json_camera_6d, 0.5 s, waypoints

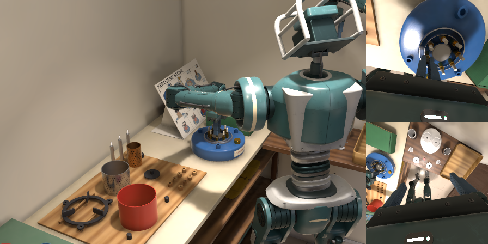R 611 -368 1939, 3 89 46, 99 -8 9, 110. L 154 44 2055, 3 89 45, 48 -41 77, 7. Base. Camera 1101, -3 -89 -46
{"right": {"position": [0.611, -0.368, 1.939], "rotation": [-0.121, -0.454, 0.883, 0.992, -0.082, 0.094], "gripper": 0.110}, "left": {"position": [0.154, 0.044, 2.055], "rotation": [-0.876, -0.199, 0.440, 0.482, -0.410, 0.774], "gripper": 0.007}, "base": [0.000, 0.000, 0.000]}

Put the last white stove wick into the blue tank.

{"right": {"position": [0.610, -0.368, 1.939], "rotation": [-0.121, -0.454, 0.883, 0.992, -0.082, 0.093], "gripper": 0.110}, "left": {"position": [0.154, 0.051, 2.059], "rotation": [-0.871, -0.203, 0.448, 0.491, -0.413, 0.767], "gripper": 0.006}, "base": [0.000, 0.000, 0.000]}
